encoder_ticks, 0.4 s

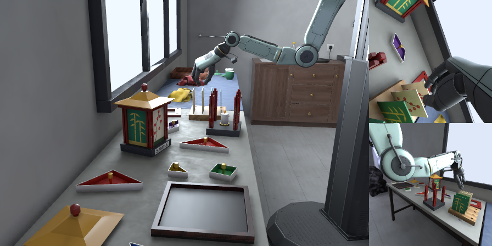R joints 23 10 98 -2 -64 -36, 621 -245 200, 3 -43 -90, 100 8 0, 15, tips 19 39 149, 31 74 150, 8 73 150, -13 48 80. Torso joints 826. Base. Camera 943 1405 515, -13 -94 -30, -99 14 0
2307,2166,3158,2025,1321,1639,15,19,39,149,31,74,150,8,73,150,-13,48,80,826,0,0,2048

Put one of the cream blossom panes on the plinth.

2289,2223,3050,1899,1354,1816,15,19,40,148,31,73,150,8,73,150,-13,48,80,826,0,0,2048
